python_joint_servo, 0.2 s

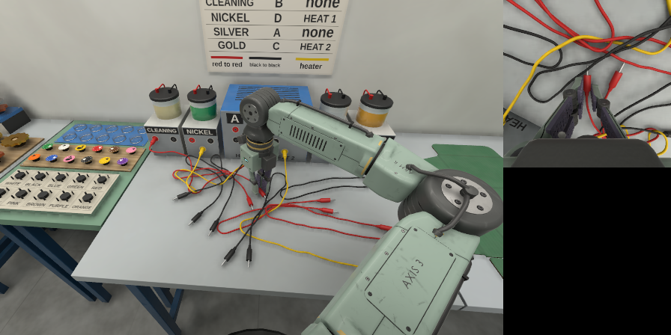R joints 53 97 -82 108 99 -96 -164, 697 13 820, 0 0 -100, -64 77 0, 12. Torso joints 562. Base. Camera 240 5 1299, 75 5 -66, 6 -100 0
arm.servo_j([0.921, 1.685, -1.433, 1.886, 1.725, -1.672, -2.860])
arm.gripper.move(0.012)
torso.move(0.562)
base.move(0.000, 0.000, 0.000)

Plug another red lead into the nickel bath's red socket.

arm.servo_j([0.922, 1.683, -1.433, 1.887, 1.725, -1.670, -2.860])
arm.gripper.move(0.000)
